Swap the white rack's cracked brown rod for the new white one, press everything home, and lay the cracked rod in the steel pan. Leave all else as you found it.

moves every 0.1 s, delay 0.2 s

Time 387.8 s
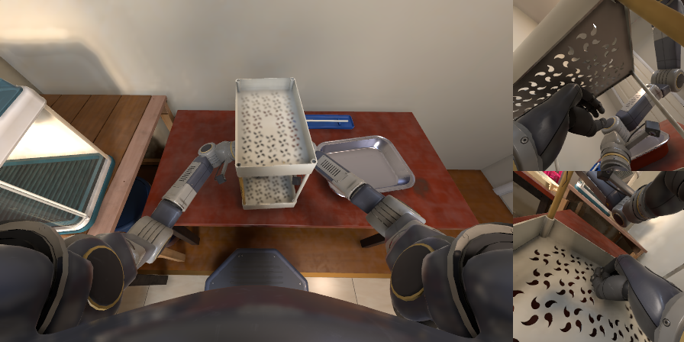C559 R501666346464593501407465510000t536569598i519547560m506540564r490537559l478537555e585612284 L520616338595531500469595498008t515465624i521442625m504442625r488441622l472439609e431624273 E500559

R502523499 L500489489
R502523499 L500489486
R501522492t497474517 L498489512m501500500
R500523491t495474517 L497490516
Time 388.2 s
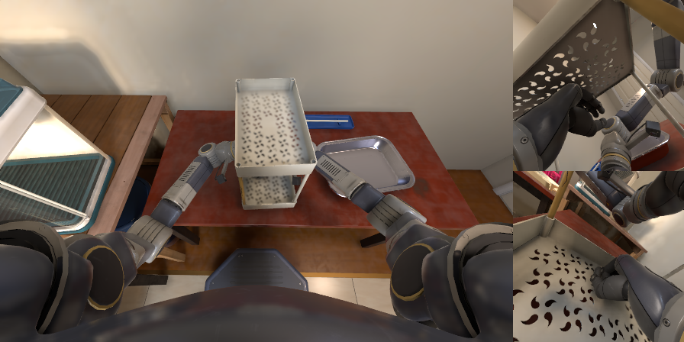C559 R501666346464593501407465510000t536569597i519547560m506540564r490537559l478537555e586611284 L520616338595532500468595498008t515465624i521442625m504442625r488441622l472439609e431623273 E500559

R502523499 L500489489e490500493
R502523499t499474517 L500489486
R500523491 L497490512
R499523491t495473518 L497490516
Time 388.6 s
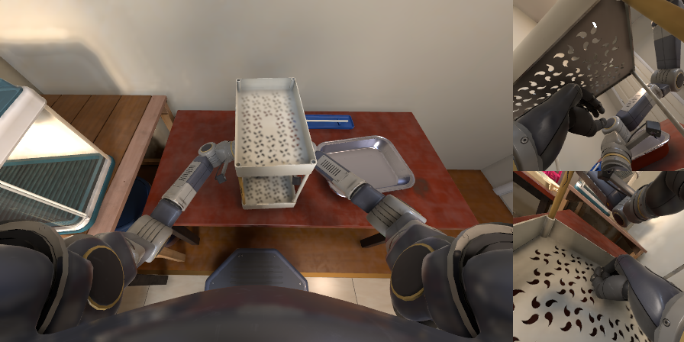C559 R501666346464593501407464510000t536569597i519546560m506540564r490537559l478537555e586612284 L520616338595532500468595498008t515465624i521442625m504442625r488441622l472439609e430623273 E500559

R502523499 L500489490m499500500
R502523499 L500489486
R500523491t497473517 L498490512
R500523491 L497490516e490487523
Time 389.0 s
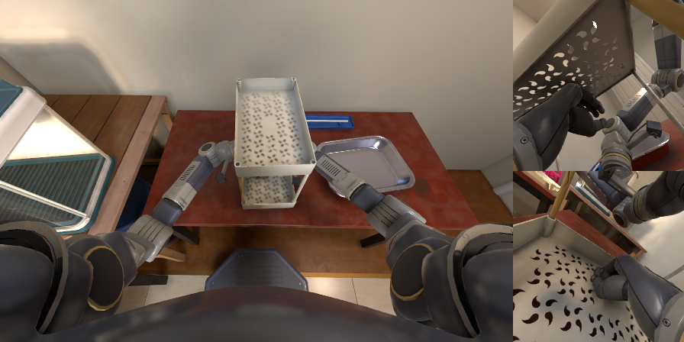C559 R501666346464593501407464510000t535569598i519546560m506540564r490537559l478537555e585612284 L520616339595532500468595498007t515465624i521442625m504442625r488441622l472439609e431623273 E500559

R502523499t498473517 L500489489e489500493
L500489485
R500523491t497473517 L497490512
R500524491 L497490516
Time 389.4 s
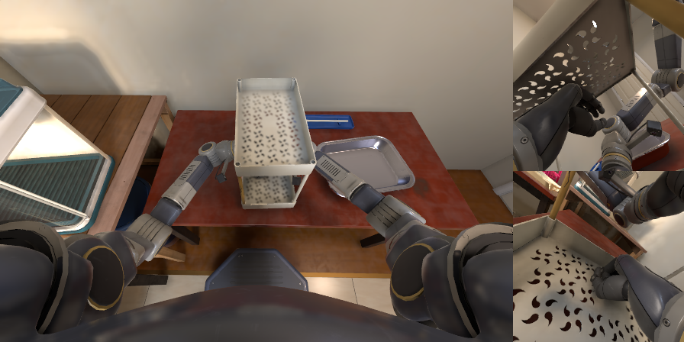C559 R501666346464593501407464510000t535569598i519546560m506540564r490537559l478537555e585612284 L520616339595532500468595498007t515465624i521442625m504442625r488442622l472439609e430623274 E500559

R502523499 L500489489
R502523499i500500499 L500488486
R500523491e498506493 L497490512m501500500e490488521
R499523491 L497490516
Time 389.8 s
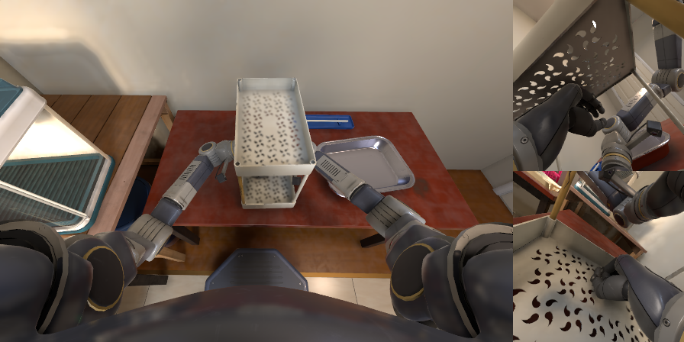C559 R501666346464593501407464510000t535569598i519546560m506540564r490537559l478537555e585612283 L520616339595532500468595498007t515465624i521442625m504442625r488442622l472439609e431623274 E500559

R502523499t498473517 L500489489
Rt500473517 L500489486
R500523492 L497490512
L496490517
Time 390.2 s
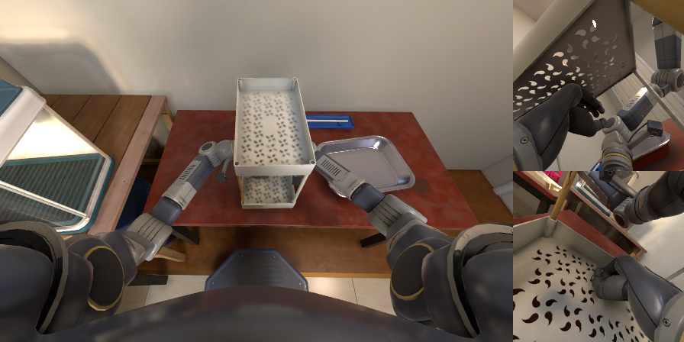C559 R501666346464593501407464510000t536569598i519546559m506540564r490537559l478537555e586611284 L521616339595532500468595498007t515465624i521442625m504442625r488442622l472439609e430623274 E500559

R502523499t498473517 L500489490
Rt500473517 L500489486m499500500e489501491
R501523492 L497490512e489487521
Rt496473517 L496491516
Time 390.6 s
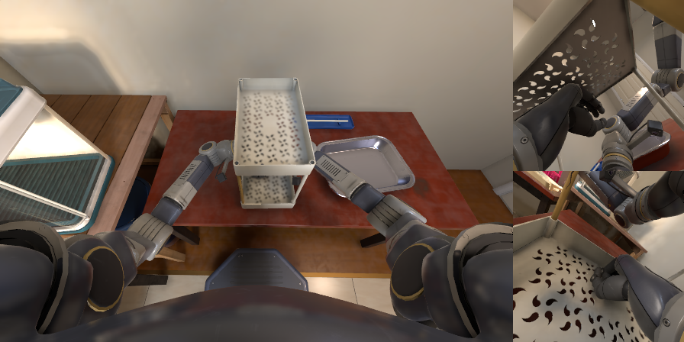C559 R501666346464593501407464510000t536569598i519546559m506540564r490537559l478537555e586612284 L521616339595532500468595498007t515465624i521442625m504442625r488442622l472439609e430623274 E500559

R502523499t498473517 L500489490
L500489486
R500523492 L496490512
Rt496473517 L496490516
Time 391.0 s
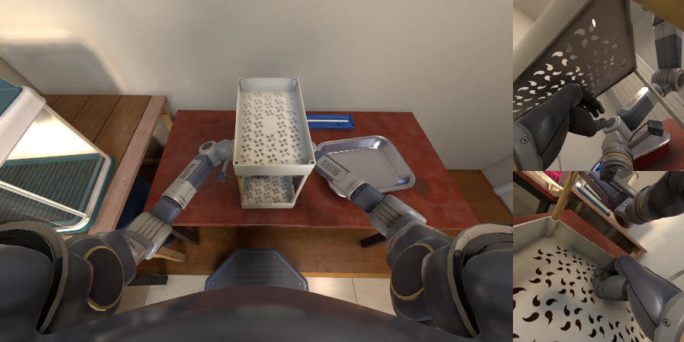C559 R501666346464593501407464510000t536569597i519546559m506540564r490537559l478537555e586612284 L521616339595532500468595498007t515465624i521442625m504442625r488442622l472439609e430623275 E500559

R502523499 L500489490
R502523499 L500489486
R500523491 L497490512e490487520
R500523491 L497491516
